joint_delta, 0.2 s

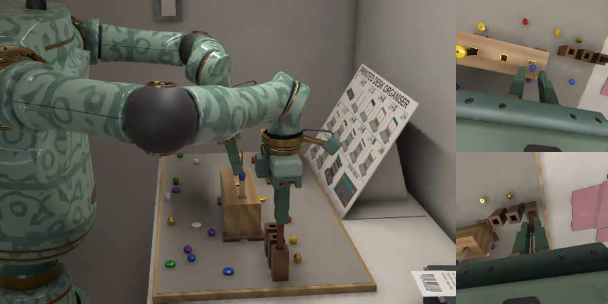R joints 102 44 -100 98 121 -99 83, 512 -226 942, 1 0 -100, 1 -100 0, 10. L joints 92 7 -86 101 109 -117 132, 451 -40 965, 25 0 -97, 0 -100 0, 24. Torso joints 302. Camera 348 -1192 1412, 7 94 -34, 100 -8 -1

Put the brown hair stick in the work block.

R557498503499571449520490 L532530498560546496536500
